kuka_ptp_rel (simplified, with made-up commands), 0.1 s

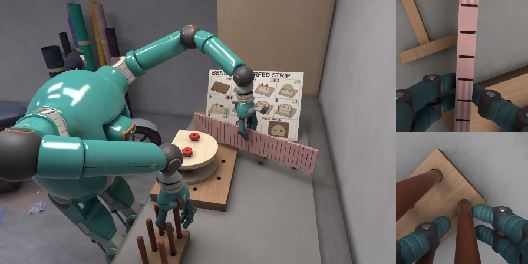R joints 127 80 -118 113 106 -65 -2, 451 -286 102, 0 0 -100, 64 77 0, 22, tips 0 -20 145, 12 19 146, -12 19 146. L joints 128 49 -115 77 120 -64 110, 599 144 141, 10 -4 -99, -38 -92 0, 6, tips 0 13 145, 12 -10 146, -12 -10 147. Torso joints 442. Base. Camera 675 -774 739, -24 81 -53, 97 25 -6

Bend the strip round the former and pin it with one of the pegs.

R: PTP_REL {A1 0.03, A2 0.02, A3 0.01, A4 0.06, A5 -0.01, A6 -0.02, A7 0.05}
R: GRIP(22.4)
L: PTP_REL {A1 -0.42, A2 -0.33, A3 0.98, A4 0.03, A5 -0.31, A6 -0.26, A7 -2.95}
L: GRIP(0.0)
